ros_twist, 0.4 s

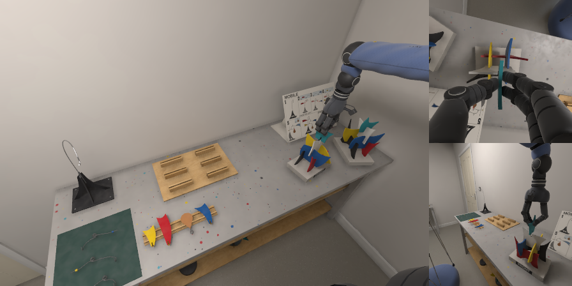R 751 -745 270, -3 3 -100, -30 95 4, 0, tips 0 -12 176, 15 10 178, -15 10 177. Base. Head -15 43. Camera 137 -32 920, 70 -18 -69, -26 -97 0

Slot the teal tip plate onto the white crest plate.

twist: {linear: {x: 0.001, y: -0.002, z: -0.024}, angular: {x: 0.00, y: 0.00, z: 0.00}}
gripper: {position: 0.000}
thumb: {thumb_x: 0.000, thumb_y: 0.000, thumb_z: 0.000}
index: {index_x: 0.000, index_y: 0.000, index_z: 0.000}
middle: {middle_x: 0.000, middle_y: 0.000, middle_z: 0.000}
cmd_vel: {linear: {x: 0.000, y: 0.000}, angular: {z: 0.000}}
head: {pan: 0.00, tilt: 0.00}
